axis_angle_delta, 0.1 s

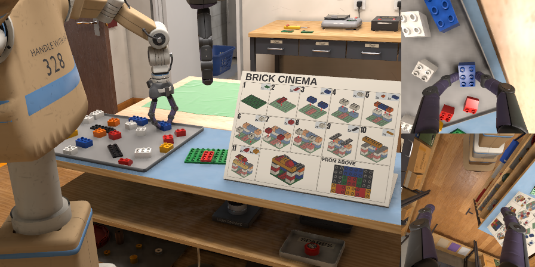R 375 -163 410, 0 0 -100, 0 100 0, 126, tips 0 -74 146, 0 74 147. L 242 653 27, 0 0 -100, 80 59 0, 27, tips 0 21 147, 0 -23 147. Base. Camera 356 -963 594, 1 93 -36, 100 -3 -5

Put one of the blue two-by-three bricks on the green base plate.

right position: 0.0 0.0 0.0; rotation: 0.67 -0.74 0.01 0.1
left position: 0.6 -0.8 1.5; rotation: 0.32 0.03 0.95 1.3; gripper: 1.0; thumb: 0.0 -2.9 -1.6; index: 0.0 4.3 -2.4
base: 0.0 0.0 0.0
